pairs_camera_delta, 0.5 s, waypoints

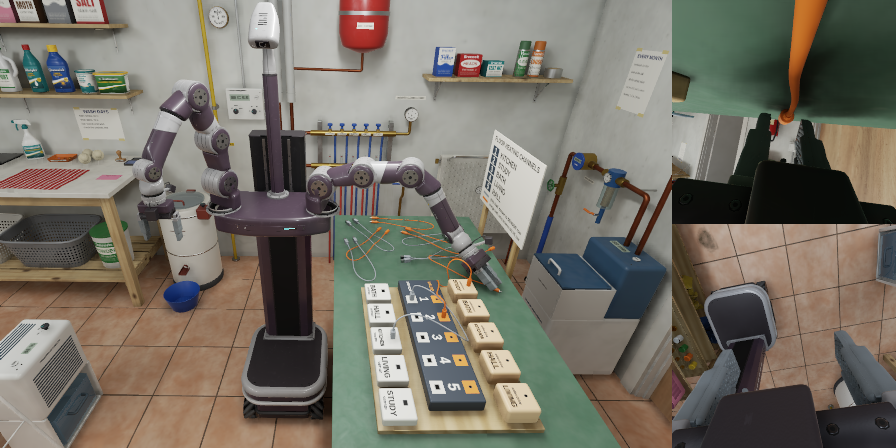R -564 38 1220, -1 88 48, -100 -1 0, 94. L 548 208 1291, 57 79 -23, 71 -33 63, 27. Base. Camera 823, 1 -88 -48

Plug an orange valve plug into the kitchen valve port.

R: position x=+0 y=+0 z=+0 | L: position x=+1 y=+5 z=+2 rotation rx=-0.2 ry=+0.2 rz=-0.3 grip=-7 | base forward=+0 left=+0 turn_left=+0.0
